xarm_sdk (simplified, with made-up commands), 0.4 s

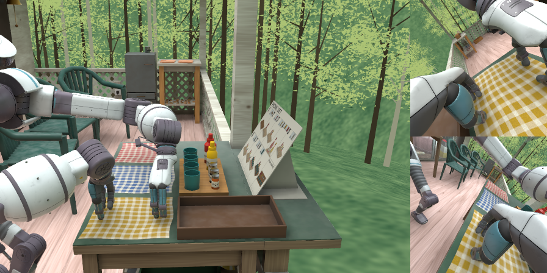R 625 -85 30, -1 2 -100, -28 96 2, 40, tips 22 27 153, 30 88 155, 6 88 154. L 797 -31 30, 1 -1 -100, -28 96 -1, 40, tips 21 -28 153, 30 -88 155, 6 -88 154. Base. Camera 1215 -1056 633, -24 92 -31, 97 26 1
right.set_servo_cartesian([624.6, -85.3, 29.7, 178.6, -0.2, -163.7])
right.set_gripper_position(288)
right.move_thumb(21.5, 27.4, 153.1)
right.move_index(29.7, 88.1, 154.7)
right.move_middle(5.9, 88.2, 154.5)
left.set_servo_cartesian([796.9, -31.3, 29.6, -179.2, 0.5, -163.5])
left.set_gripper_position(283)
left.move_thumb(21.2, -27.9, 152.9)
left.move_index(29.7, -87.9, 154.7)
left.move_middle(6.1, -87.8, 154.3)
base.move(0.0, 0.0, 0.0)

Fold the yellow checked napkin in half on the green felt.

right.set_servo_cartesian([624.5, -85.3, 25.2, 178.6, -0.2, -163.7])
right.set_gripper_position(286)
right.move_thumb(21.5, 27.7, 153.1)
right.move_index(29.7, 88.6, 154.5)
right.move_middle(5.9, 88.1, 154.5)
left.set_servo_cartesian([796.8, -31.2, 25.5, -179.2, 0.5, -163.5])
left.move_thumb(21.3, -28.2, 153.1)
left.move_index(29.7, -88.2, 154.7)
left.move_middle(6.0, -87.0, 154.0)
